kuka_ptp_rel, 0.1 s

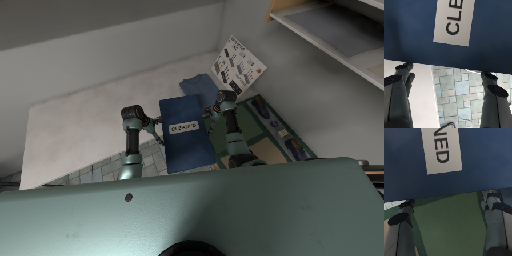R joints 14 -5 85 12 -101 1, 489 -137 141, -3 29 -96, 100 4 -2, 126, tips 0 -74 146, 12 74 147, -12 74 147. L joints 6 -3 96 14 -100 14, 455 150 141, 3 -29 -96, -98 -19 3, 126, tips 0 74 146, 12 -74 146, -12 -74 147. Torso joints 914. Base. Head -6 63. Camera 116 -8 835, 45 -4 -89, -10 -100 0

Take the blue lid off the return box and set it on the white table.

R: PTP_REL {A1 -0.03, A2 -0.02, A3 0.05, A4 -0.03, A5 -0.02, A6 0.00}
R: SET_thumb({thumb_x 0.0, thumb_y -1.4, thumb_z -0.9})
SET_base({forward 2.2, left 4.3, turn_left 0.90})
